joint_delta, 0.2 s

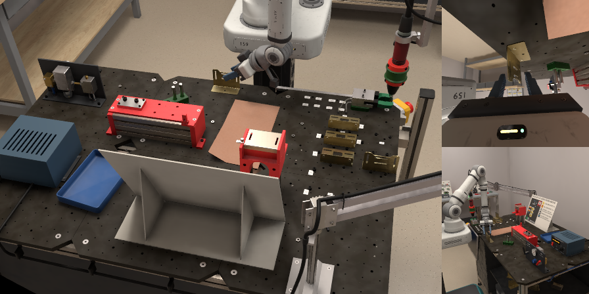R joints -21 41 140 -54 51 1, 313 -53 65, -22 -76 -61, 96 -27 -1, 42. Torso joints 576. Camera 1741 379 1125, -69 -24 -68, -27 96 -6

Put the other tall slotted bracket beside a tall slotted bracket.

R521522509456483534500
